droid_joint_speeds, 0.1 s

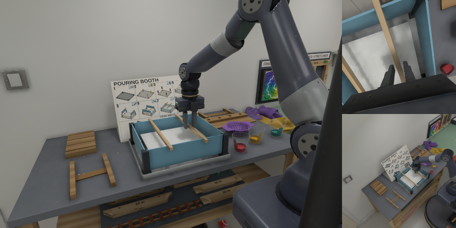R joints -19 36 85 0 58 17, 500 155 105, 1 1 -100, 3 -100 -1, 26. Torso joints 499. Base. Camera -238 467 443, 90 -28 -34, -31 -95 -4

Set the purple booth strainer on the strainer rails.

[0.11, -0.11, -0.19, -0.06, 0.36, 0.25, 0.76, -0.001, 0.000, 0.000, 0.00]
